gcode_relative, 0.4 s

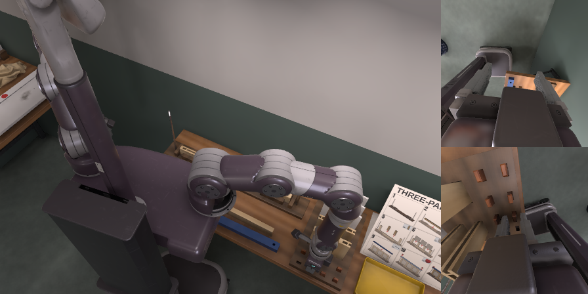R 122 -519 54, 0 0 -100, -99 17 0, 26. L 270 373 204, -1 -1 -100, 99 -17 -1, 94. Base. Camera -400 -393 1276, 58 22 -78, 34 -94 -2

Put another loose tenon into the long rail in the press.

T1 G91 G1 X-0.3 Y-0.3 Z-9.6 A-0.2 B0.2 C0.0 S0.0
